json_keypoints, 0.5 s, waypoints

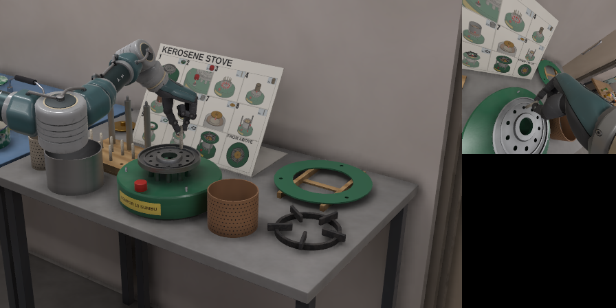R 548 -452 175, 4 -3 -100, 87 -48 5, 0, tips 15 36 124, 16 55 126, 6 44 66, -10 41 59, -21 40 54. Base. Camera -741 -1520 840, 75 53 -40, 58 -81 1
{"arm": {"points": [542.9, -448.3, 295.1, 539.3, -447.5, 174.8, 556.8, -457.1, 175.8], "thumb": [15.0, 36.4, 124.3], "index": [16.1, 54.9, 126.0], "middle": [6.2, 44.3, 66.5], "ring": [-9.7, 41.1, 59.3], "little": [-21.3, 40.2, 53.5]}, "base": [0.0, 0.0, 0.000]}

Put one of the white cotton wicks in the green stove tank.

{"arm": {"points": [541.2, -447.4, 290.9, 539.2, -445.3, 170.5, 556.7, -455.0, 171.8], "thumb": [16.0, 42.7, 122.4], "index": [17.1, 48.4, 124.0], "middle": [6.2, 44.4, 67.0], "ring": [-9.8, 41.3, 59.1], "little": [-21.0, 40.3, 53.4]}, "base": [-0.1, 0.1, 0.000]}
